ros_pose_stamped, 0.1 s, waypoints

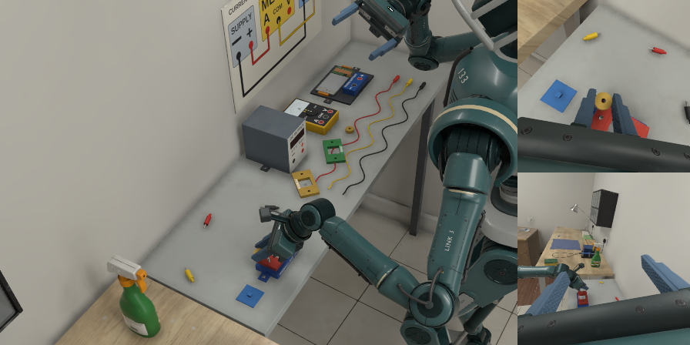R 372 44 457, 35 94 -7, 87 -29 40, 110. L 456 415 71, 66 17 -73, 25 -97 1, 25. Base. Camera -97 1224 1214, 40 -62 -67, -87 -48 -9
right_pose: {position: {x: 0.3722, y: 0.0438, z: 0.4568}, orientation: {x: -0.501, y: -0.533, z: -0.628, w: 0.265}}
right_gripper: {position: 0.1100}
left_pose: {position: {x: 0.4558, y: 0.4149, z: 0.0711}, orientation: {x: -0.922, y: -0.121, z: -0.365, w: 0.044}}
left_gripper: {position: 0.0246}
base: {forward: 0.0000, left: 0.0000, turn_left: 0.000}

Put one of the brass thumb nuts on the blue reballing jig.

right_pose: {position: {x: 0.3721, y: 0.0438, z: 0.4569}, orientation: {x: -0.501, y: -0.533, z: -0.628, w: 0.265}}
left_pose: {position: {x: 0.4460, y: 0.4102, z: 0.0700}, orientation: {x: -0.924, y: -0.114, z: -0.363, w: 0.041}}
left_gripper: {position: 0.0175}
base: {forward: -0.0003, left: 0.0003, turn_left: 0.000}
